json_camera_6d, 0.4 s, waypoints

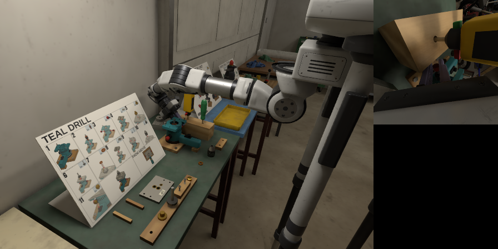R -28 1 1132, 60 79 -11, 60 -53 -60, 16. Base. Camera 593, 5 -88 -47
{"arm": {"position": [-0.028, 0.001, 1.132], "rotation": [0.530, -0.294, 0.795, 0.600, -0.533, -0.597], "gripper": 0.016}, "base": [0.000, 0.000, 0.000]}

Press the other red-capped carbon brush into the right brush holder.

{"arm": {"position": [-0.033, 0.006, 1.124], "rotation": [0.530, -0.294, 0.795, 0.600, -0.533, -0.597], "gripper": 0.000}, "base": [0.000, 0.000, 0.000]}
